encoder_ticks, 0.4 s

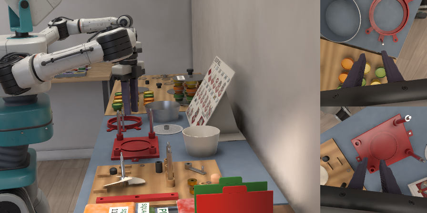R joints 107 26 -96 105 -75 87 -54, 409 -68 163, 0 1 -100, 74 67 1, 30. L joints 116 61 -111 84 -78 93 -56, 491 409 178, 0 0 -100, -98 -21 0, 40. Torso joints 375. Base. Camera 150 -1562 571, 23 94 -26, 97 -25 -4
3262,2344,954,3240,1193,3039,1428,30,3363,2737,790,3007,1161,3108,1413,40,375,0,0,2048

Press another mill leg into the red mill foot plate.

3261,2543,934,3273,1165,3070,1265,30,3365,2737,790,3007,1161,3109,1413,40,374,0,0,2048
